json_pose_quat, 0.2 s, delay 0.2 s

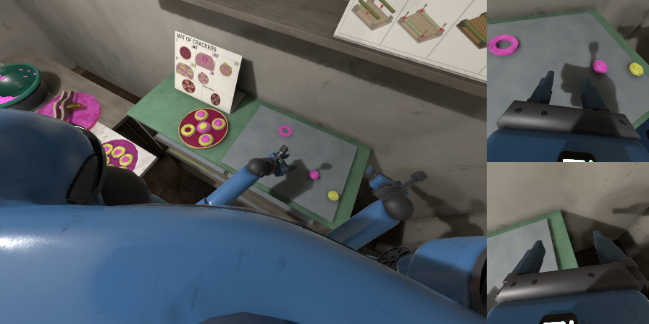R 442 -460 160, 73 -34 -59, -43 -90 0, 94. L 454 -111 78, 55 -61 -57, -75 -66 0, 53. Camera 89 15 772, 41 11 -91, 25 -97 0
{"right": {"position": [0.442, -0.460, 0.160], "rotation": [0.099, 0.870, -0.194, 0.442], "gripper": 0.094}, "left": {"position": [0.454, -0.111, 0.078], "rotation": [0.189, 0.807, -0.364, 0.424], "gripper": 0.053}}

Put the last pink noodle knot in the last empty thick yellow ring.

{"right": {"position": [0.442, -0.460, 0.159], "rotation": [0.099, 0.870, -0.194, 0.443]}, "left": {"position": [0.441, -0.214, 0.070], "rotation": [0.238, 0.760, -0.452, 0.402]}}
